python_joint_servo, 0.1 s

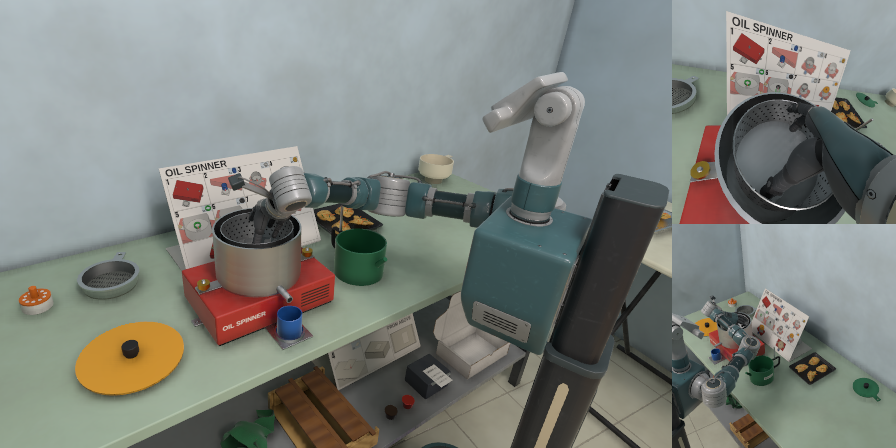R joints 85 -10 -71 76 34 -115 118, 582 182 961, 26 19 -95, 69 -72 5, 96, tips 16 -15 122, 29 126 113, 4 99 125, -20 123 115, -28 70 109. Torso joints 565. Base. Camera -85 820 1488, 50 -73 -46, -80 -59 6
arm.servo_j([1.480, -0.167, -1.239, 1.333, 0.588, -2.014, 2.056])
arm.gripper.move(0.096)
arm.move_thumb(0.016, -0.015, 0.122)
arm.move_index(0.029, 0.126, 0.113)
arm.move_middle(0.004, 0.099, 0.125)
arm.move_ring(-0.020, 0.123, 0.115)
arm.move_little(-0.028, 0.070, 0.109)
torso.move(0.565)
base.move(0.000, 0.000, 0.000)

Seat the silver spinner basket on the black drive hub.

arm.servo_j([1.508, -0.199, -1.266, 1.271, 0.621, -2.040, 2.133])
arm.move_thumb(0.020, -0.029, 0.115)
arm.move_index(0.030, 0.132, 0.109)
arm.move_ring(-0.021, 0.134, 0.108)
